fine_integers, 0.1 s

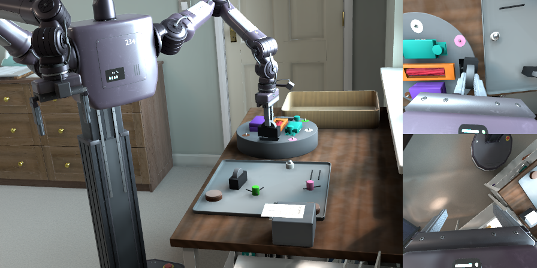R 399 -314 400, 0 0 -100, 0 100 0, 110. L 224 532 147, 1 -1 -100, 44 -90 1, 17. Base. Camera 1628 -737 778, -78 53 -33, 58 81 -9
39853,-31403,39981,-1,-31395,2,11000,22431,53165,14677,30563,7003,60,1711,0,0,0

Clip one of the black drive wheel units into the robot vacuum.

39873,-31437,39967,-1,-31393,-19,11000,20920,53821,14496,30334,8217,-19,14,-3,1,-2
